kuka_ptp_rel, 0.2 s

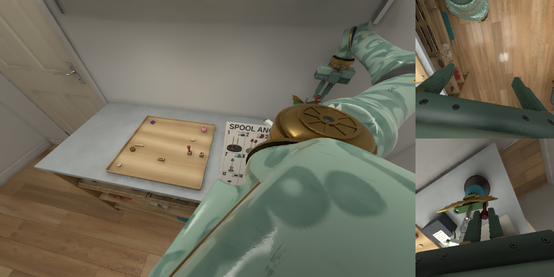R joints 93 121 -82 57 -132 118 -23, 10 -794 270, -1 1 -100, -99 -15 1, 14. L joints 136 61 -109 125 154 -115 100, 349 264 376, 0 0 -100, 0 100 0, 110. Torso joints 383. Base. Head -55 48. Camera 96 -65 598, 38 -55 -74, -82 -57 0

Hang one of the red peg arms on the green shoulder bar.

R: PTP_REL {A1 3.04, A2 0.19, A3 -3.63, A4 0.40, A5 0.66, A6 -2.54, A7 1.55}
R: GRIP(9.3)
